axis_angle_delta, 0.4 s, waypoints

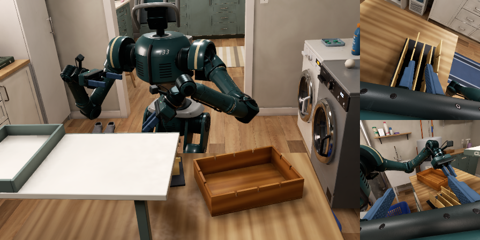R 353 -67 1177, -4 100 -7, 100 5 9, 110. L 496 167 1073, 38 -62 -69, -84 -54 3, 22. Base. Camera 1417 771 1632, -80 -41 -44, -42 90 -7

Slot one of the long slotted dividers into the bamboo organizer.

right position: 0.0 0.0 0.0
left position: 4.3 -3.4 -5.7; rotation: 0.86 0.25 -0.44 7.8
